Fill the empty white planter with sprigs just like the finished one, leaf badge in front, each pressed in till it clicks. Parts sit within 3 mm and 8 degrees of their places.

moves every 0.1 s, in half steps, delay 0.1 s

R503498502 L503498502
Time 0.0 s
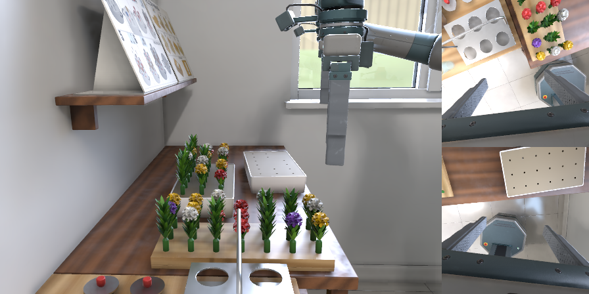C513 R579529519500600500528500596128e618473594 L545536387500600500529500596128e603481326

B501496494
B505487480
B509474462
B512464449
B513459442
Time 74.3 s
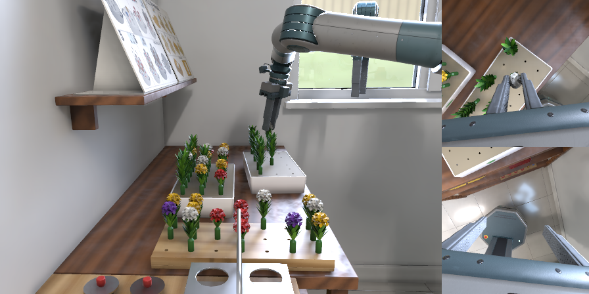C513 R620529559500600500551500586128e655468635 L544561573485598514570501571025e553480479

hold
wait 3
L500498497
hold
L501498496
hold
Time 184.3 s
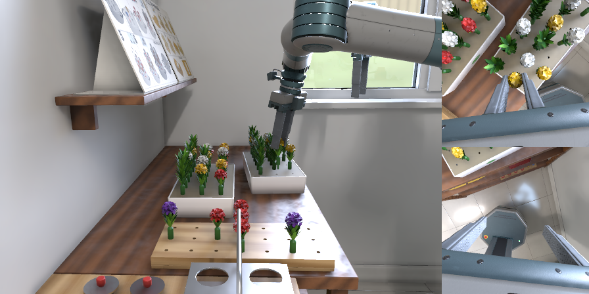C513 R620529558500600500551500586128e655468635 L545565520485598514570500572030e549481428

L501498498500498500504
hold
hold
L503500500
hold
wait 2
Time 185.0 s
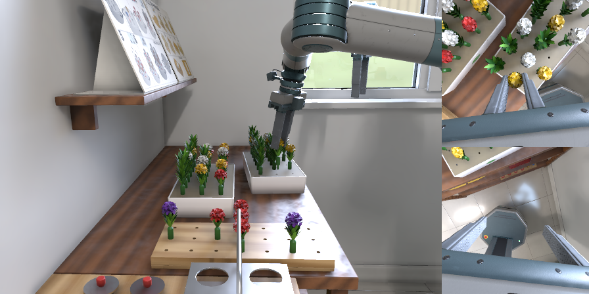C513 R620529558500600500551500586128e655468635 L545565520485598514569500572030e549481428

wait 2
L501500498500500500490
L498504499
L498508499
L498510499
L500512500
L500512500
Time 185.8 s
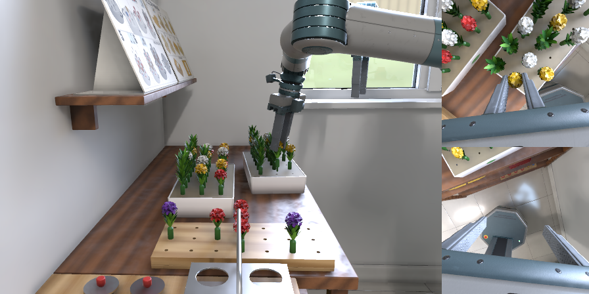C513 R620529558500600500551500586128e655468635 L544567520485598514569500572030e549482427

L503512500
L503510500
L503512500
L503512500
L503514500
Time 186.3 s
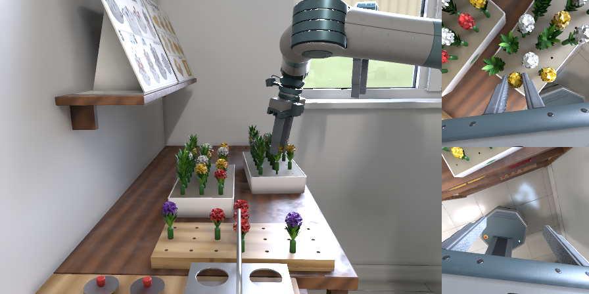C513 R620529558500600500551500586128e655468635 L544570520485598515569500572030e549484428

L503512500
L503512500e499502509
L503510500
L503510500
L503514500
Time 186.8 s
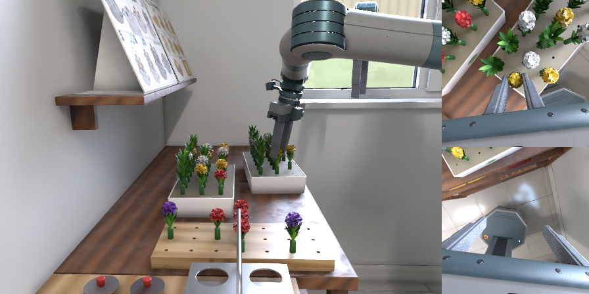C513 R620529558500600500551500586128e655468635 L544572520485598514569500572030e549485428

L503520500
L501524498
L501528498
L504532498
L504538498
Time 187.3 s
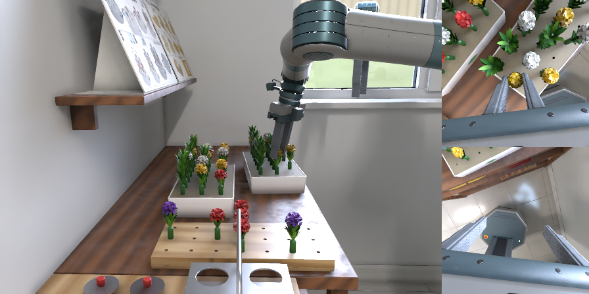C513 R620529558500600500550500586128e655468635 L544573520484598515569500572030e548485428

L504540498
L504536498
hold
hold
hold
L507512498
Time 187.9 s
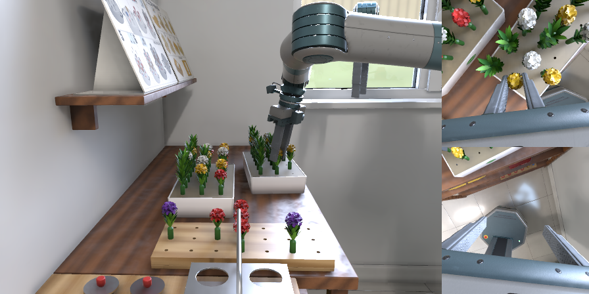C513 R620529558500600500551500586128e655468635 L544575520484598515569500572030e548487429

L507500498498500499500
L508498499
hold
hold
hold
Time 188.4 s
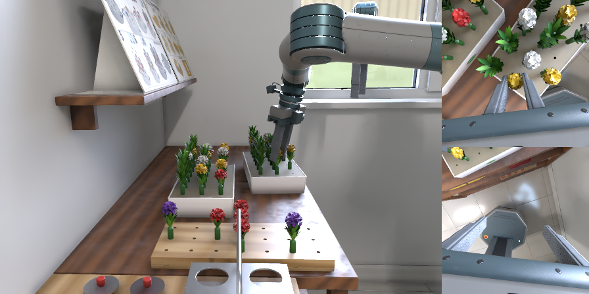C513 R620529558500600500551500586128e655468635 L544575520484598515569500572030e548487428

hold
L506496499500500500511
hold
L506492499
L503488500
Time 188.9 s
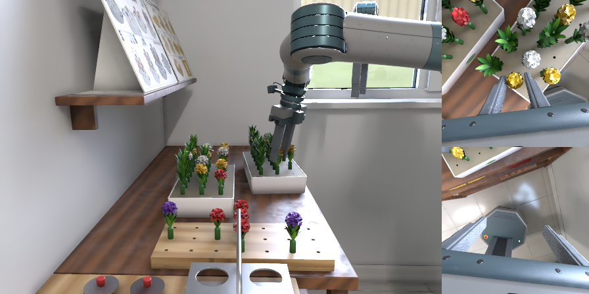C513 R620529558500600500550500586128e655468635 L545575520484597515569500572041e548487428

L500472500
L498454496
L491436479e509466477
L480434456498502499500e514466453
L464450427e520482428
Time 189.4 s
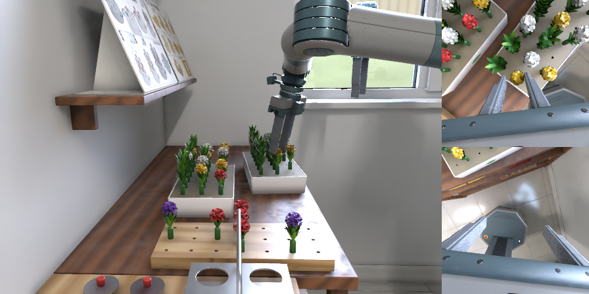C513 R620529558500600500551500586128e655468635 L544566518484598515569500572041e549483426

L452476403497502498500e526498407
L445494388498502496500
L443500384496502495500
L442500383495502496500
L443500384495502496500
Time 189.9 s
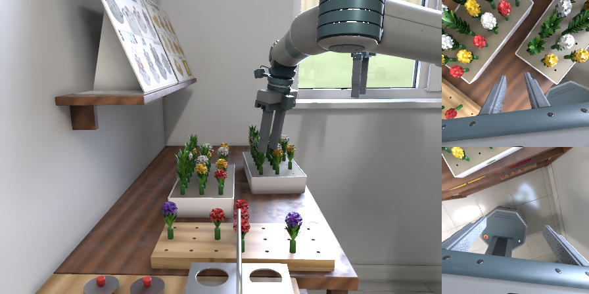C513 R620529558500600500551500586128e655468635 L532562496487598514570499571041e555482406

L443500384495502496500e536514427
L443500384495504496500e536512434
L443500384494504498500e532510446
L444502383492504497500e529512454
L443500384494502495500
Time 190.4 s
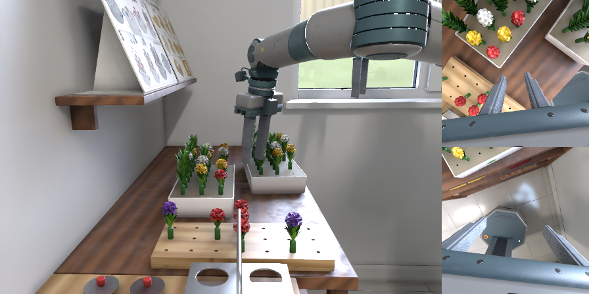C513 R620529558500600500551500586128e655468635 L519563470490599511572499569041e564486389

L445498386495502496500
L443500384495502496500
L445500386494502498500
L443502384494502498500
L447506389496502499500e509506487
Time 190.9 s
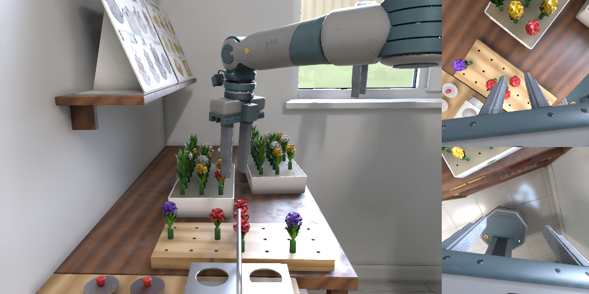C513 R620529558500600500551500586128e656468635 L506563444494600508574499568041e570489380

L456528411e505504494
L469544438e502510497
L485540467
hold
hold
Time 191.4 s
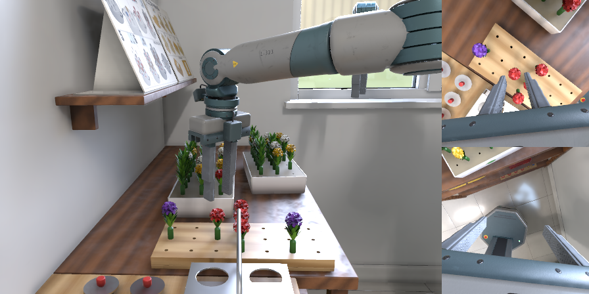C513 R620529558500600500551500586128e656468635 L498570428495600506574499567041e572492377

hold
hold
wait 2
L503496502
hold
hold
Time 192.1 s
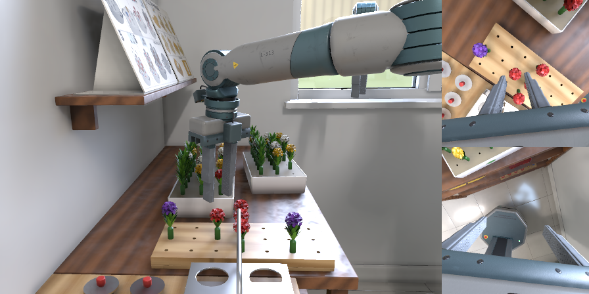C513 R620529558500600500551500586128e656468635 L498570428495600506574500567041e572492377

hold
L502538501
L500574503
L500580500
L499554502
L502524501
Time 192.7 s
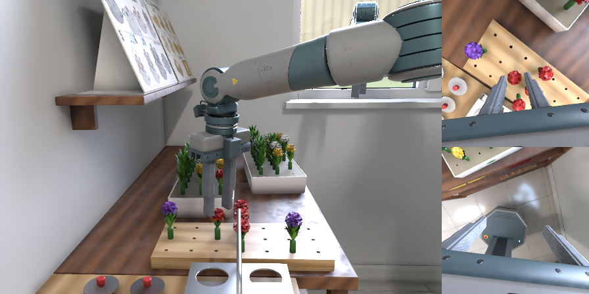C513 R620529558500600500551500586128e656468635 L498580428495600506574500567041e571494378

hold
hold
L503498500500500500480
hold
hold
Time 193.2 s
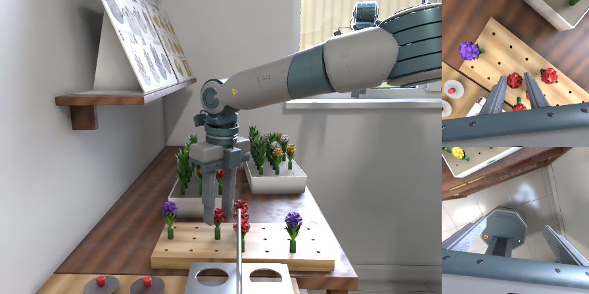C513 R620529558500600500551500586128e656468635 L498583428495600506574500567030e571495379

hold
hold
hold
L502470501500500500495
L502442504
L505410514e503472500
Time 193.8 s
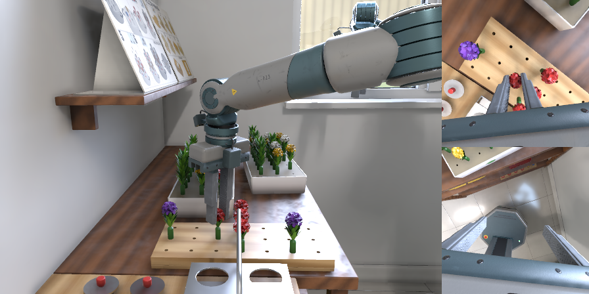C513 R620529558500600500551500586128e656468635 L497583428495600506574500567025e571495379

L511398525
L519398551
L527406579
L533426604
L537442616e465468551
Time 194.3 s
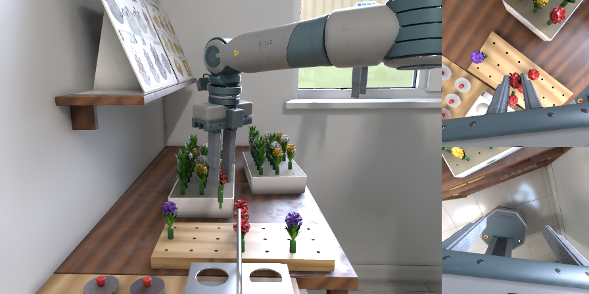C513 R620529558500600500551500586128e656468635 L500562436494600506574500567025e571489379

L541458624500498500500e463468557
L541466627e461470563
L542472629e460470572
L542472629
L542472629
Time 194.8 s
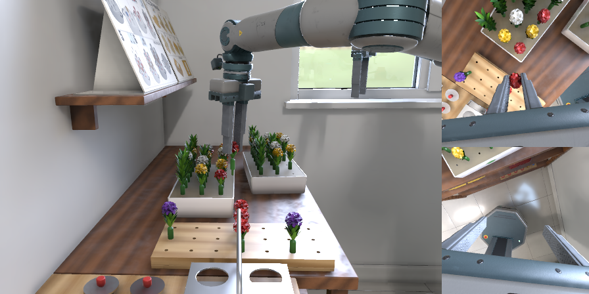C513 R620529558500600500550500586128e655468635 L508553463494600506573500568025e563482391

L542472629501498498500
L542472629
L542472629502498501500e467472600
L542472629502498501500e472468603
L542472629e475470608
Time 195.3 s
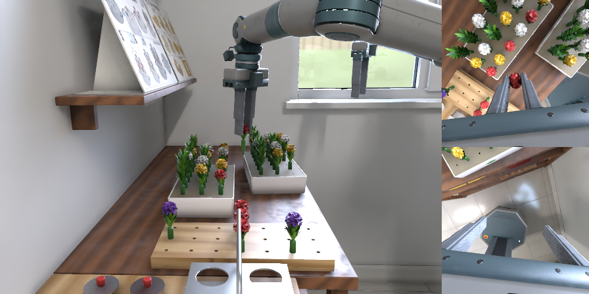C513 R620529558500600500551500586128e655468635 L516547492495600506573500569025e555476411

L543472628500498500500e479474613
L540472628500498500500e483478614
L542472629e490478616
L542472629502498501500e494480620
L543474628502498501500e500482622
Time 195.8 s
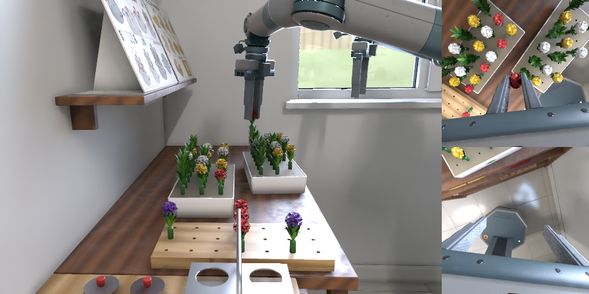C513 R620529558500600500550500586128e655468635 L525541521494600505572500570025e551470435

L541472627502498501500e506484624
L540474628502498501500e512488625
L540472628e518490627
L542474629502498501500e526492628
L541476627e532496630
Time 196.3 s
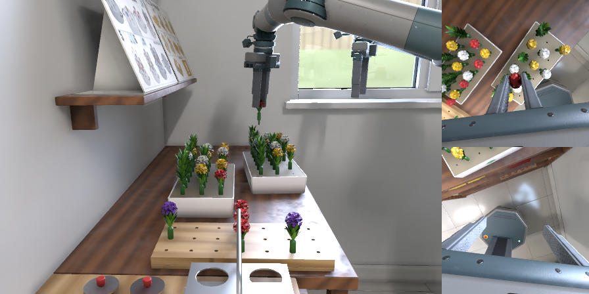C513 R620529558500600500550500586128e655468635 L533536550494600505570500571025e552466462

L541486627e538504632
L541500624e542516629
L536534610e537536616
L530570591502498501500e529552596
L519604556e512566561
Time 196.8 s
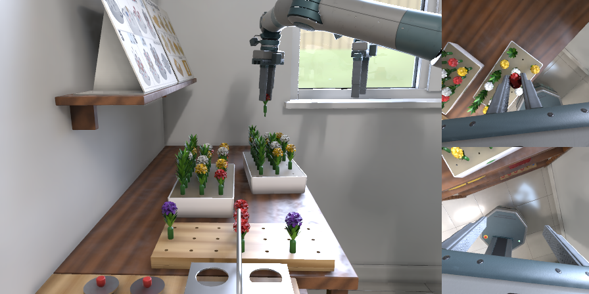C513 R620529559500600500550500586128e655468635 L542535578494600505570501571025e560467490

L508620526e499570532
L502620504e491570513
L501610498e491566509
L502586497e494556505
L502564497e497542510
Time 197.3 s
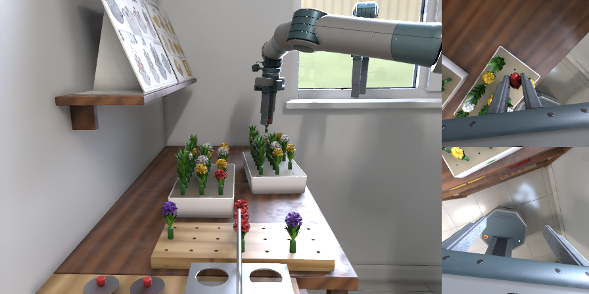C513 R620529559500600500550500586128e655468635 L544560586494600505569500572025e561480498

L502534497
hold
hold
hold
hold
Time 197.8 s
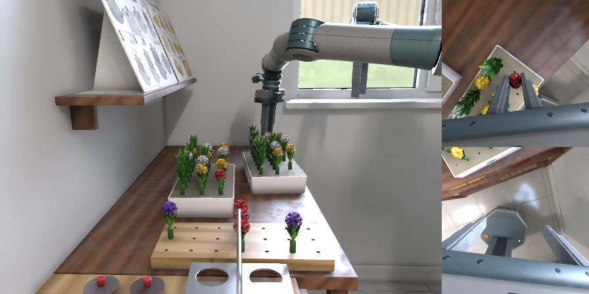C513 R620529559500600500551500586128e655468635 L544568586494600506569500572025e560485499

hold
L500498497
L499498494
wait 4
L500502497
L500506497
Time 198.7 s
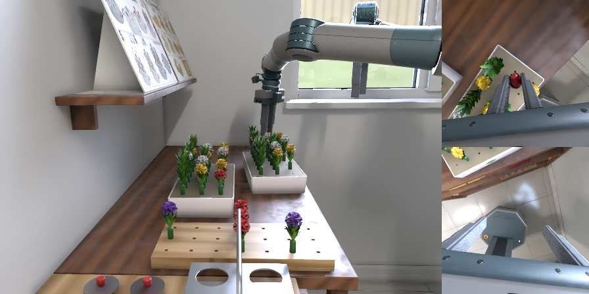C513 R620529559500600500551500586128e655468635 L544569585494600506569500572025e560485498

L498512496
L500512497
L500512497
L501512498
L501512498
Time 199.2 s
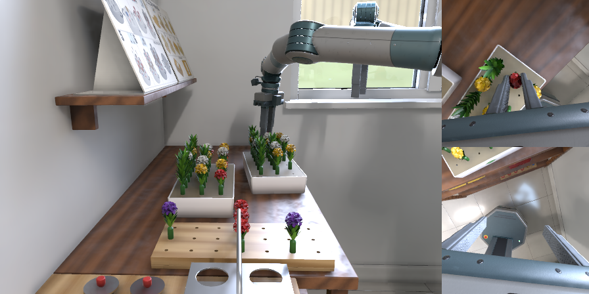C513 R620529559500600500551500586128e655468635 L543571585494600506569500572026e560487498

L501512498
L501512498
L502512497500500500492
L502512497
L502512497
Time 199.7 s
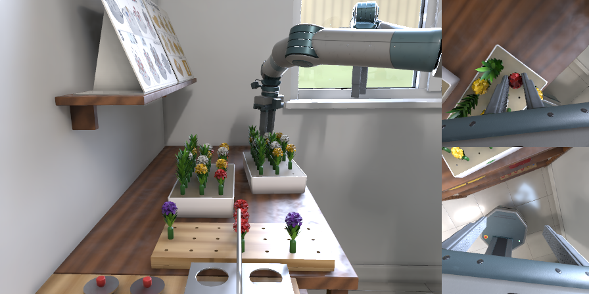C513 R620529559500600500551500586128e655468635 L543574585494600506569500572029e560489499

L501512498
L501512498
L501514498
L501518498
L501524498
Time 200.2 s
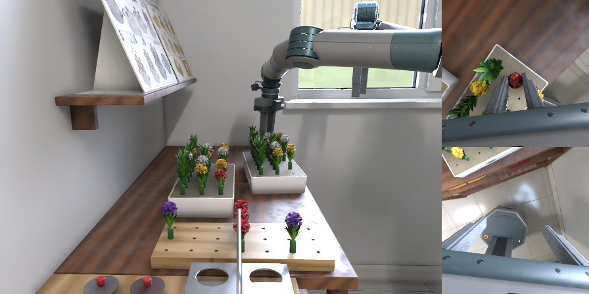C513 R620529558500600500550500586128e655468635 L543576585494600506569500572030e560490499

L502526497
L502532497
L502536497
L500500500
L501496498
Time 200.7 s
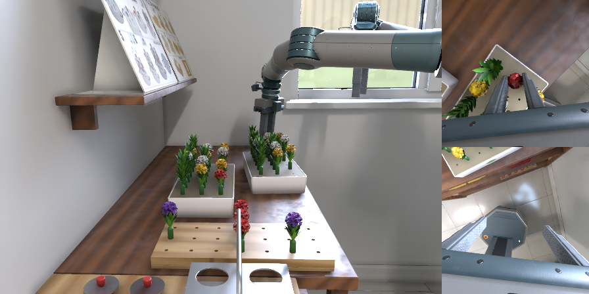C513 R620529558500600500551500586128e655468635 L543577585493600506569500572031e560491499

hold
hold
hold
hold
L502494497500500500511
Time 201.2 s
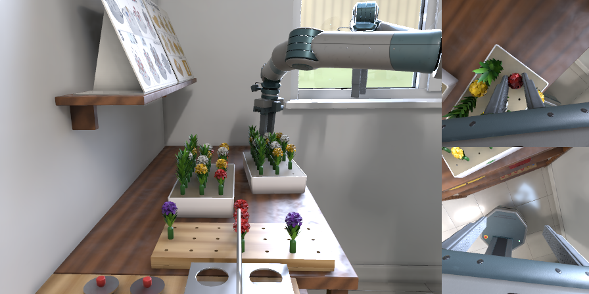C513 R620529559500600500551500586128e655468635 L543577585494600506569500572030e560491499

L502492497
L502492497
L501490498
L501472498
L502448497
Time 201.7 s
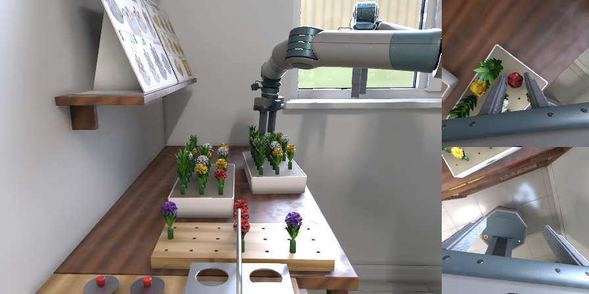C513 R620529559500600500551500586128e655468635 L543575585494600506569500572041e560490498

L500418493e502456494
L497400483e501442486
L490394456
L485406425
L478434395501502498500
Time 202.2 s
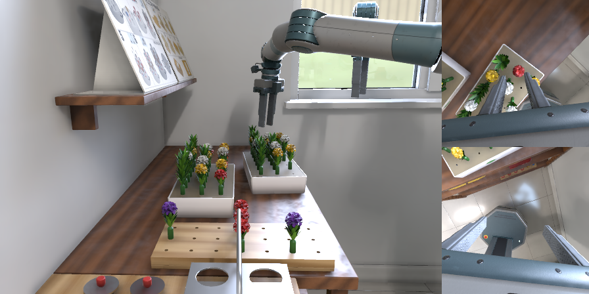C513 R620529559500600500550500586128e655468635 L542557581493600506569500572041e559480494

L472462376
L470488364498502499500e464490377
L471500363498502499500e471492377
L473506364e477500379
L472510366498502499500e482506378
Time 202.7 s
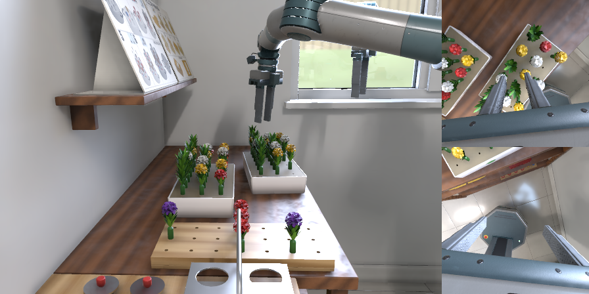C513 R620529558500600500551500586128e655468635 L536551553494600506570500571041e551473468

L470510364e489510376
L470510364498502499500e495512378
L473510364e501514380
L472510366498502499500e508514380
L472508366500502500500e514516382
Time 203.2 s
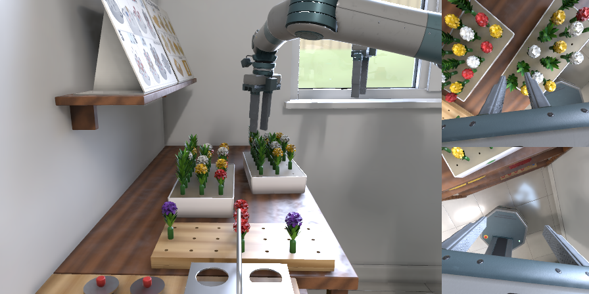C513 R620529558500600500551500586128e655468635 L529553523494600506571500570041e549475439

L472510366500504500500e519518385
L472508366
L472508366
L472508366497502500500
L472510366
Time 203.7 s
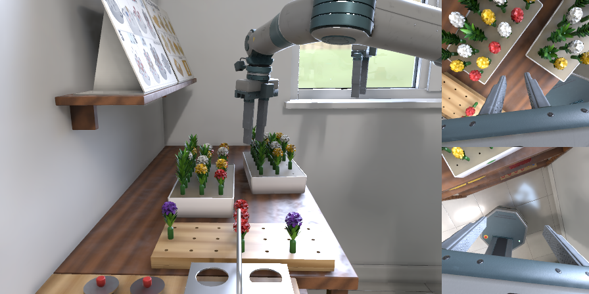C513 R620529558500600500551500586128e655468635 L522556493494600507573499569041e554479411

L473508367e542522405
L473508367500502500500e545520411
L473508367e546518420
L473512367
L472516368
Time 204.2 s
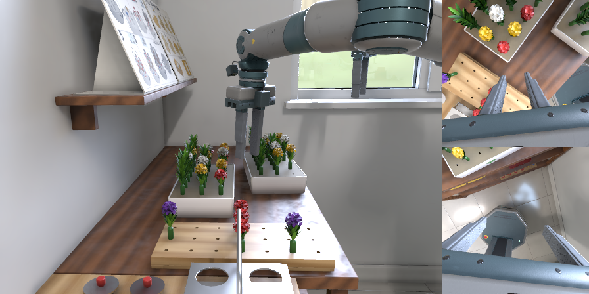C513 R620529558500600500551500586128e655468635 L516558463494600507574499567041e564484389

L474528377
L481550404497502500500
L489566437
L495552469
hold
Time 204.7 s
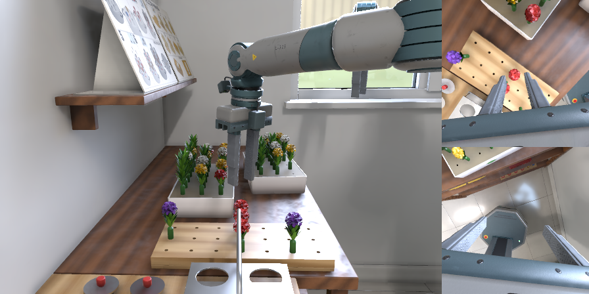C513 R620529558500600500551500586128e656468635 L511568441495600507575499567041e573491376

hold
hold
hold
hold
L503496502
L504496505
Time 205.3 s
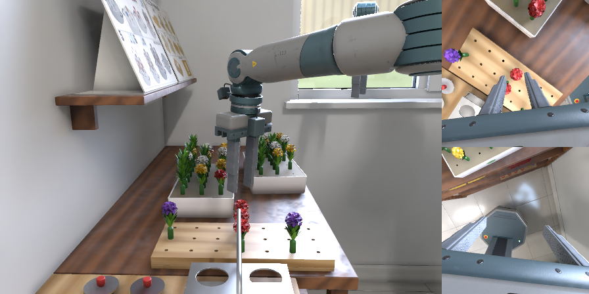C513 R620529558500600500550500586128e656468635 L511570440494600506574500567041e574492375

hold
hold
hold
L504540501
L504576501e490514510
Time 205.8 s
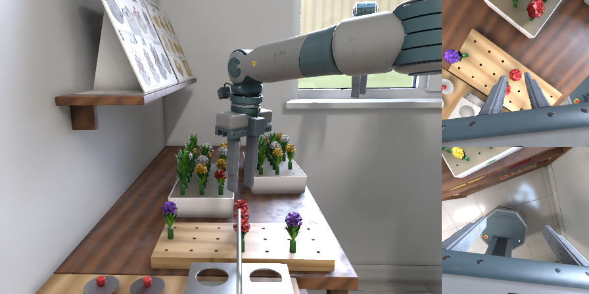C513 R620529558500600500551500586128e656468635 L511570441494600506574500567041e573492376

L504582501e489512512
L502556501
L503526500
hold
hold
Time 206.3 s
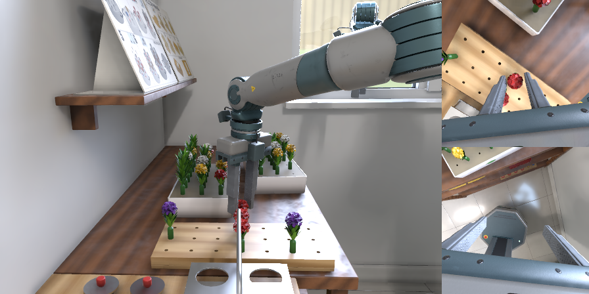C513 R620529558500600500550500586128e655468635 L511584441495600506575500567041e572494377

L503498500502500501481
hold
hold
hold
hold
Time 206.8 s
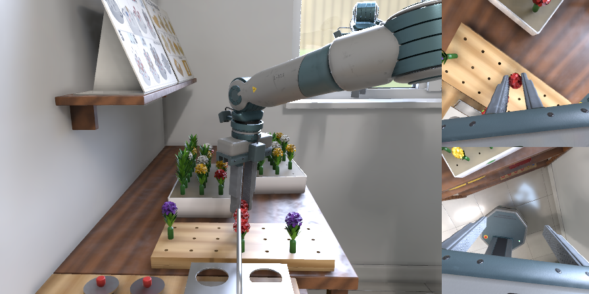C513 R620529558500600500551500586128e655468635 L511584441494600507575500567027e572494377

hold
L502470501500500500495
L502442501
L502408504
L506392509
L513384529
